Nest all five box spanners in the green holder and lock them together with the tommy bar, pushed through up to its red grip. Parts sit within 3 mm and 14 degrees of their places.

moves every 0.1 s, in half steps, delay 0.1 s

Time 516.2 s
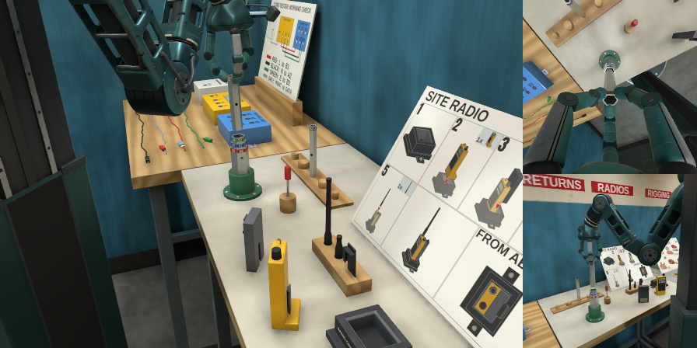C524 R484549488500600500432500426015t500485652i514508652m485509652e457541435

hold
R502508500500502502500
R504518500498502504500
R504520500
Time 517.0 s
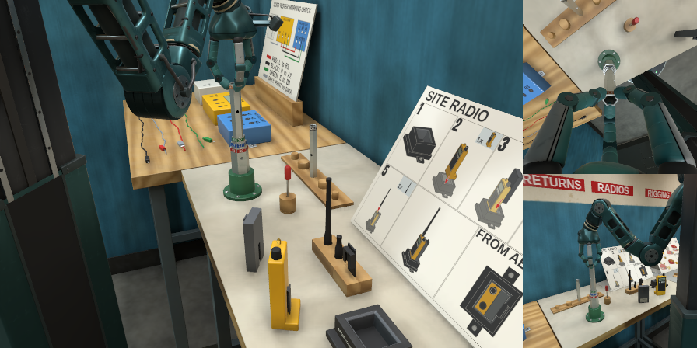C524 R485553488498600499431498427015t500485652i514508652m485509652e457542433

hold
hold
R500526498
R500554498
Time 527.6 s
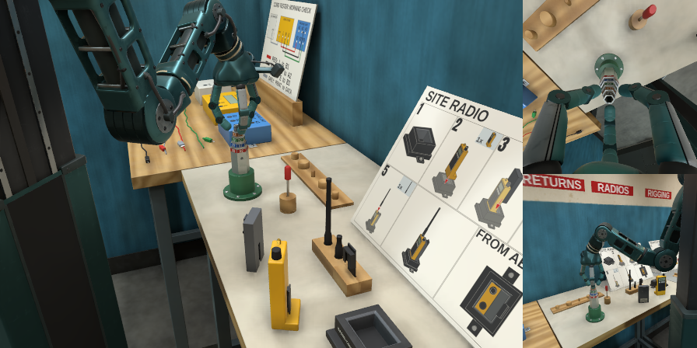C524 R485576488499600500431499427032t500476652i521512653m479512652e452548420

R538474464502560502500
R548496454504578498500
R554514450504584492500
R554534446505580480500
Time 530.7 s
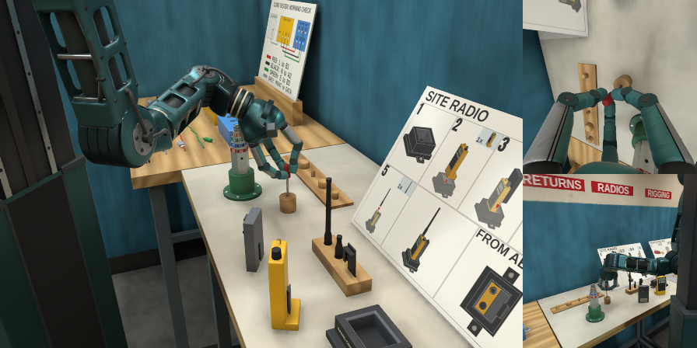C524 R509593465542591501412541523009t500487651i510506652m488507652e446551406

R498454498519520517500
R498478496531532533500
R496496494542540546500
R492510490547542556500
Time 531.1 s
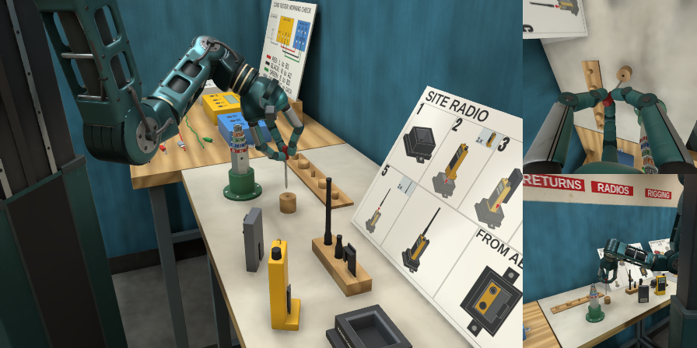C524 R509584464532594509411526539009t500487651i510506652m488507652e448551408

R487514487549540562500
R483520485547536564500
R477522483545536564500
R471524483541540564500
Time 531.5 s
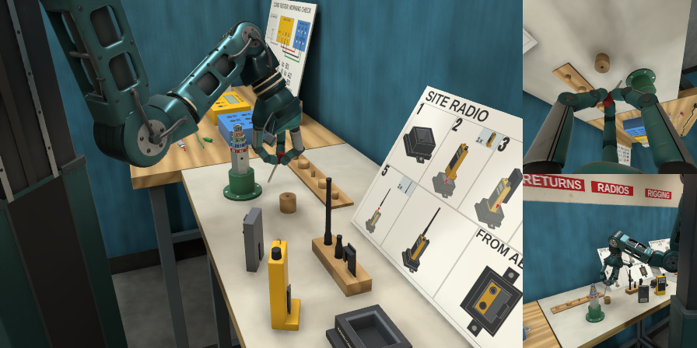C524 R505587463498593537426474562009t500487651i510506652m488507652e452551406

R469526483539542564500
R469526485537544566500
R469524485535544566500
R469520487535538559500
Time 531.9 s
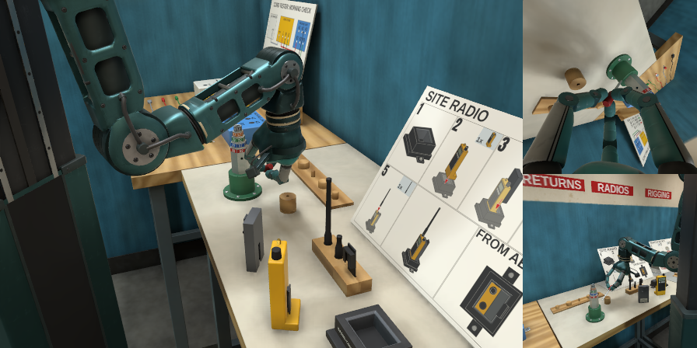C524 R500591461477575562462434565009t500487651i510506652m488507652e452551401

R471518489534532549500
R478514497530524535500
R482510503523516521500
R490504504512508507500
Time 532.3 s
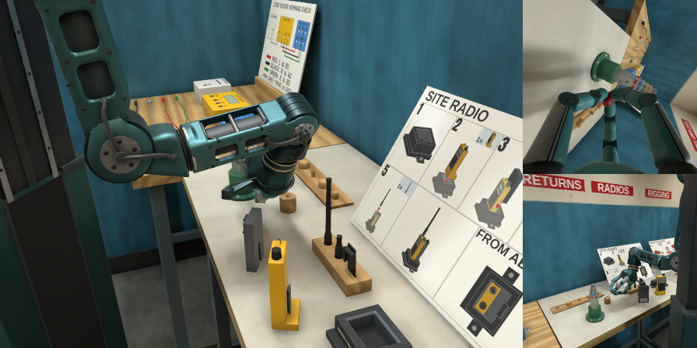C524 R493594459473543586510413547009t500487651i510506652m488507652e448552398

hold
hold
R502500500500500500500
hold
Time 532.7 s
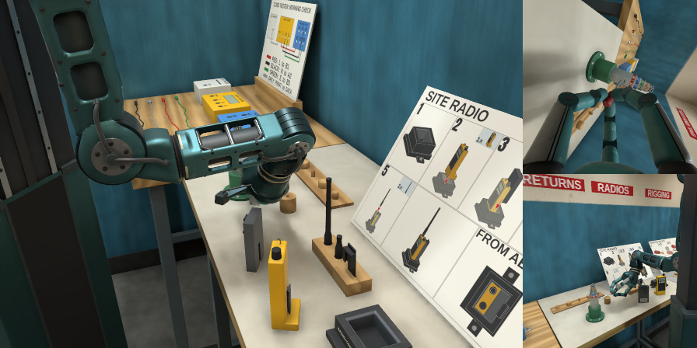C524 R492595460475538589515411542009t500487651i510506652m488507652e446552397

R500500500
hold
Rt500512493i482491488m520489487
Ri482491488m520489487
R500494502498502500500i481491488m520489487
R498490504496506498500i482491488m520489487
R498492508498504498500t500512494i482491488m520489487
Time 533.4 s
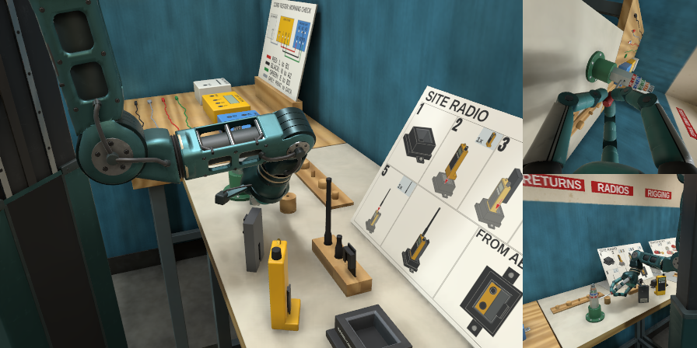C524 R492594460475538589515411542009t500487651i510506651m488507652e446552397

R496500510502502500500i482491488m520489487
R498504510506500502500i482491488m520489487
R498504508506500504500i482491488m520489487
R498502508504500502500i482491488m520489487
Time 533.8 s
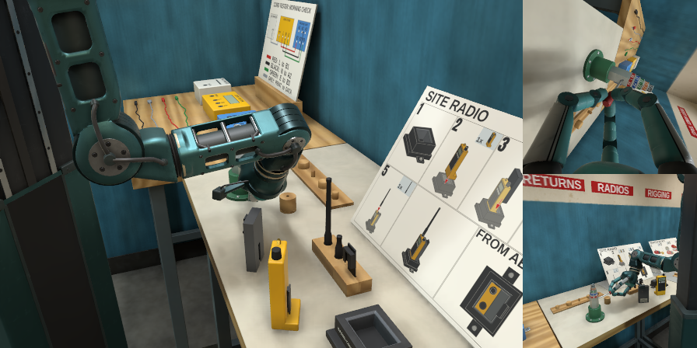C524 R492594462477538590516411542009t500487651i510506651m488507652e445552397

R496502508504500502500i482491488m520489487
R496504510i482491489m520489487
R496502510502500500500i482491489m520489487
Ri482491489m520489487
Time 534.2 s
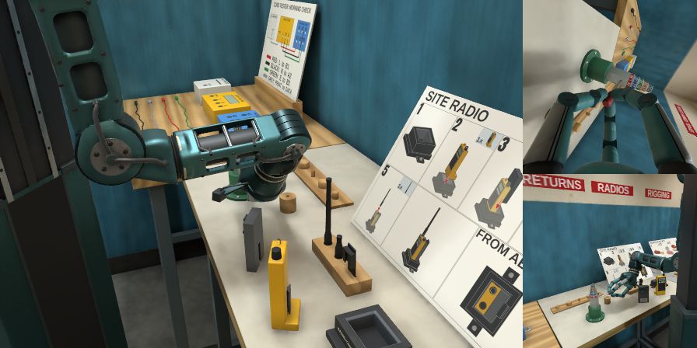C524 R491594464476534591517409539009t500487651i510506651m488507652e446552397

Ri481491489m520489487
Ri481491488m520489487
Ri481491488m520489487
R498502504i481491488m520489487
R493502524i481491488m520489487
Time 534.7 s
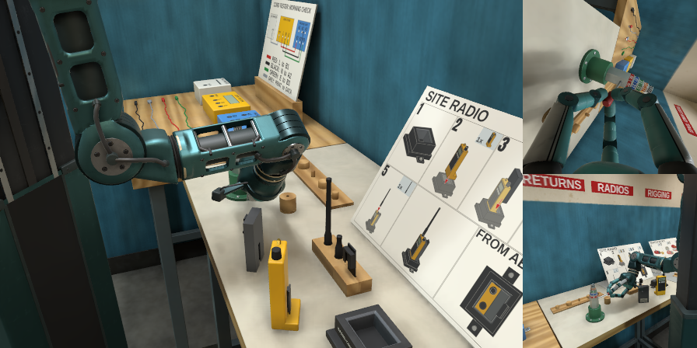C524 R491594465477534591517409538009t500487651i510506652m488507652e446552397

R486500547i481492488m520489487
R481498561i481492488m520489487
R481500561i481492488m520489487
R486500547i481492488m520489487
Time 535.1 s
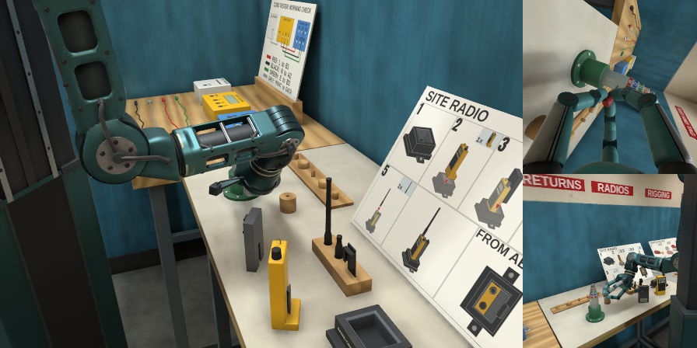C524 R489595472477534591517409539009t500487651i510506652m488507652e446552398

R491500530i481492489m520489487
R495500514i481492489m520489487
Ri481492488m520489487
Ri481492488m520489487
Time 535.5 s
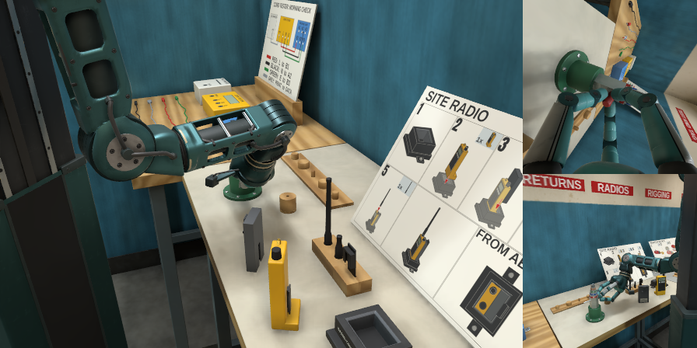C524 R487594479477534591517409538009t500487651i510506652m488507652e447552399

Ri481492488m520489487
Rt500509496i486494492m515492491
Rt500503499i495498498m505497498
Rt500499500i501500500m499500500
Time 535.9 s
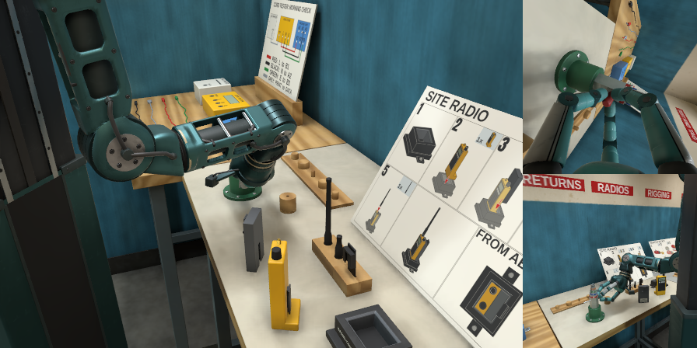C524 R486594479477534591517409538009t500487651i510506652m488507652e447552399

Rt500499500i501501500
Rt500498500i501501500m499501500
Rt500498500i502501500m499501500
Rt500494500i507504500m495503500
Rt500493501i510506501m493504500
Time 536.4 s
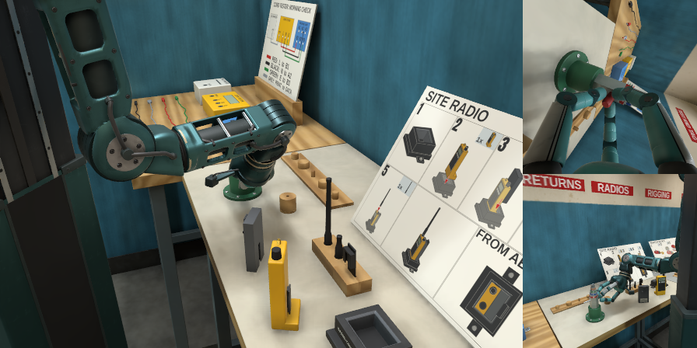C524 R486595480477534591517409538014t500484652i511506651m485508652e447552399

Ri512507501m495503500
Ri511506501
R500500498i509505502
R505500482t500499500i503502501
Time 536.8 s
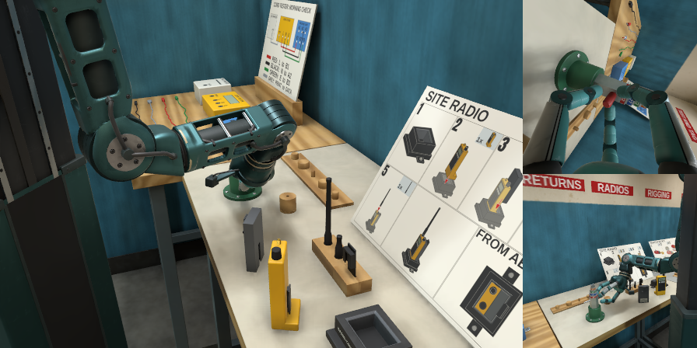C524 R486595480477534591517409538030t500478652i521512651m480512652e447552399

R512498459i498499501
R519490441i496498500
R521480433
R519478441
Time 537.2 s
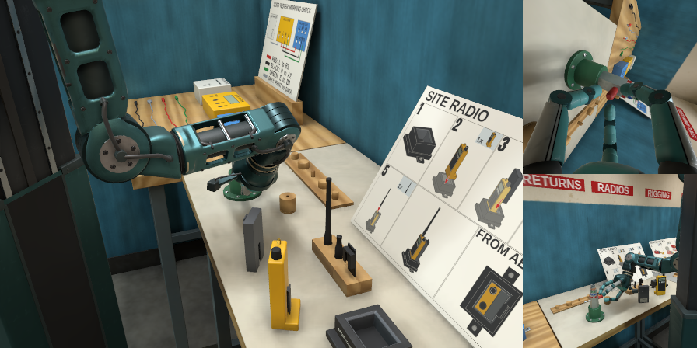C524 R489594473477534591517409539032t500477652i523513653m480512652e446552398

R514482455i499499500
R507490478
R502496492
hold
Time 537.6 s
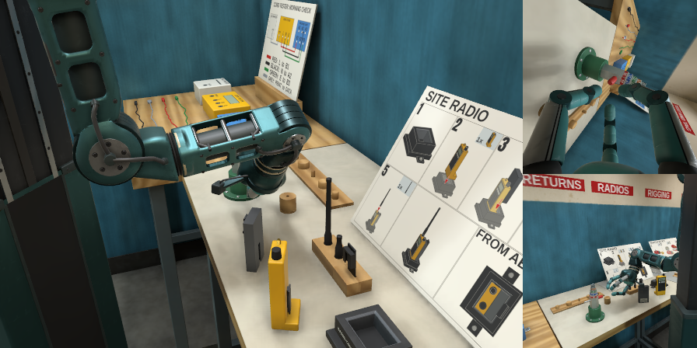C524 R491590463477534591517409538030t500477652i521512652m480512652e445552397

hold
hold
hold
hold
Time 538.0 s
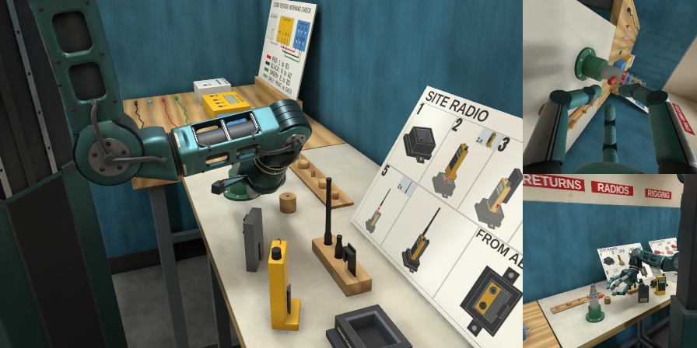C524 R491590463477534591517409539030t500477652i520512652m480512652e445552397

hold
hold
hold
hold
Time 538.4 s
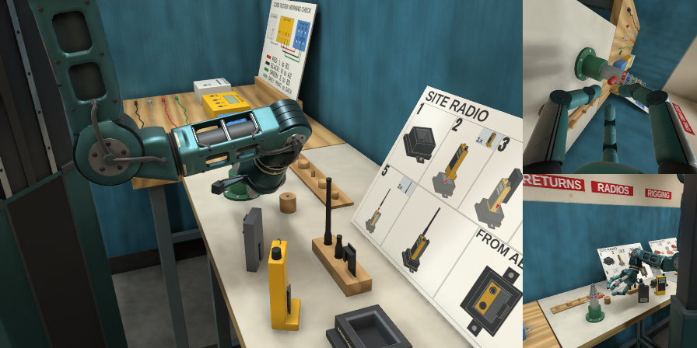C524 R491590463477534591517409539030t500477652i520512652m480512652e445552397

done
